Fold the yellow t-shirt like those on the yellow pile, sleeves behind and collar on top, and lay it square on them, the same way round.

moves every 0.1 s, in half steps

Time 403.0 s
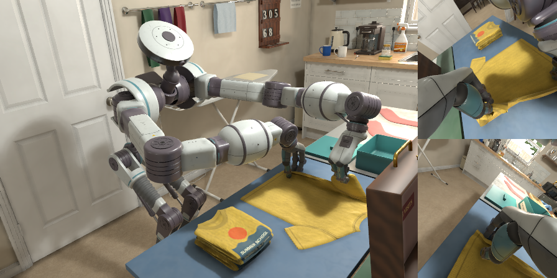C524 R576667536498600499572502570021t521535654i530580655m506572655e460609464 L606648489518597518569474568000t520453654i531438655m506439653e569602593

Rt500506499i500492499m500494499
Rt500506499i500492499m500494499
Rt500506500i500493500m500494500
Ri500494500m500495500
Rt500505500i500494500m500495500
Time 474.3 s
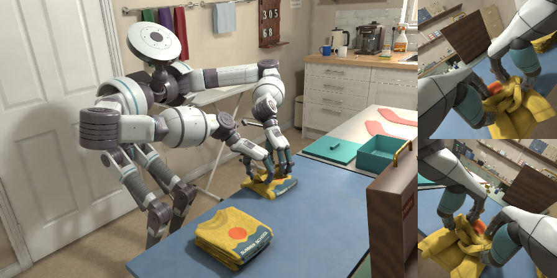C524 R540658515515599499581488443044t522526653i530590655m506590654e415581468 L558660530498599486457512589044t522474653i529410655m506410654e573592673

R501500498505500507500 L501498498508500503500
Re500502500
R500500500500500500500
hold
hold
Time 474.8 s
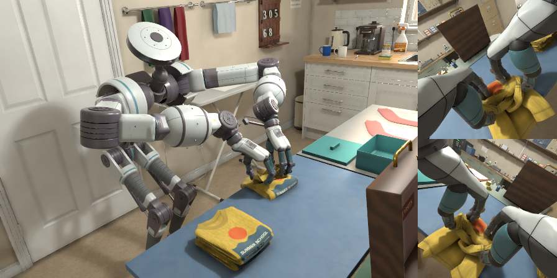C524 R540658515512599502582491443044t522526653i530590655m506590654e416581468 L558660530497599489457508590044t522474653i529410655m506410654e573591672

R496502505500498503500 L498502506502502501500
R491506508503496505500 L494502511506504502500
R487506510504494508500 L492502514506506502500
R487504510502496507500 L489500514506506502500
R486502512502496504500 L488500516506504502500
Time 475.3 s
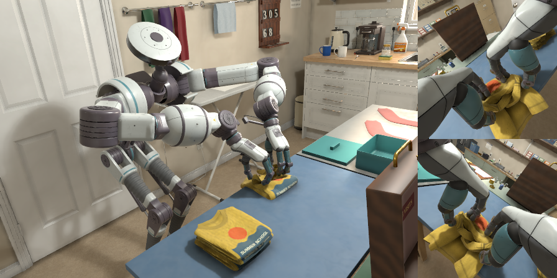C524 R538659517507600504584496445044t522526653i530590655m506590654e416580468 L556660533495600493460505592044t522474653i529410655m506410654e573590673

R486502514502498504500 L488500518e498486506
R483500515e496504499 L488498518503500502500e498488512
R482498519503500502500 L485496519503500502500
R482500519503500502500 L485500519
R485496516502500504500 L486498517502500501500
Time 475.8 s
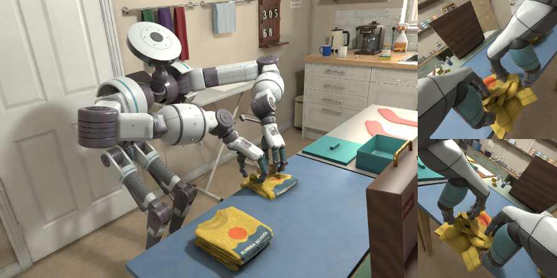C524 R533659521505600506584499446044t522526653i530590655m506590654e414580468 L553660537494600496461501592044t522474653i529410655m506410654e573588675

R486498514 L488500516
R489500514 L488500516502500501500
R489502514 L489502514
R487502513 L489502514
R487500513 L489502514
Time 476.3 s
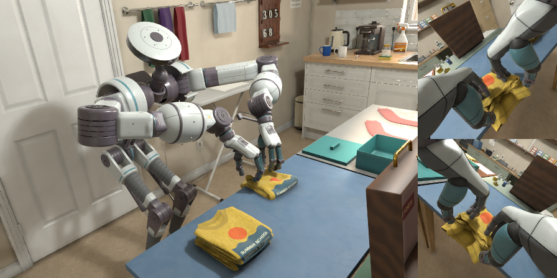C524 R530659524503600506584500446044t522526653i530590655m506590654e414579468 L550660541493600497461500592044t522474653i529410655m506410654e573588678

R489500511 L490502513
R491502511 L491502511
R493504509 L493504509
L495502506e499494502
hold
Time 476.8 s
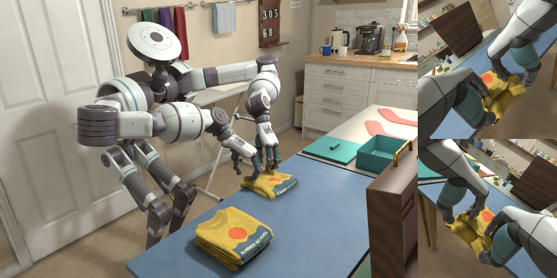C524 R528660527503600506584500446044t522526653i530590655m506590654e414579468 L548661544493600497461500592044t522474653i529410655m506410654e573589681

hold
hold
R496500505 L498500503
R491502508 L494502508
R489502511 L490502513
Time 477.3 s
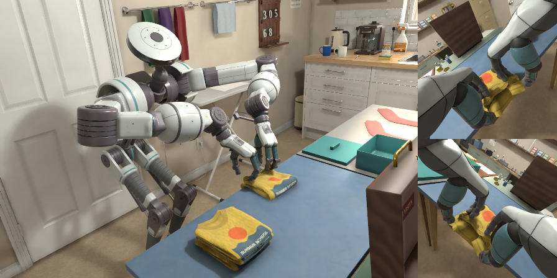C524 R527660528503600506584500446044t522526653i530590655m506590654e414579468 L547661545493600497461500592044t522474653i529410655m506410654e573588681

R489502511 L490502513
R489502511 L490504513
R490504510 L491504511
R490504510e498508499 L490504513
R490504513 L490502513e498498506
